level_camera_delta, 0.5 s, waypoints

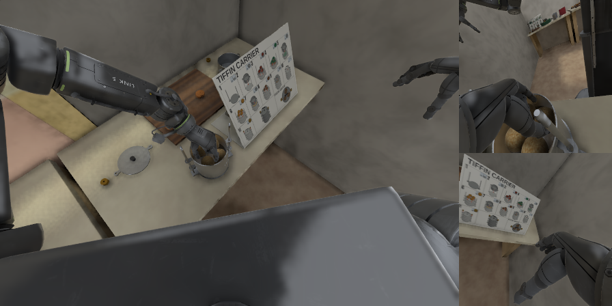R 411 280 282, 0 100 0, -17 0 98, 81, tips 13 -11 103, 18 89 104, 3 90 105, -11 90 102, -24 88 86. L -74 493 236, 2 97 -23, -97 7 21, 31, tips 12 -9 105, 12 -70 105, 5 -37 62, -8 -34 55, -18 -33 50. Base. Camera 616, 0 89 46, 100 0 0

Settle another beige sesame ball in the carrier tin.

R500500500 L500527500500499500499t500500500i500500500m500500500l500500499 B500500500
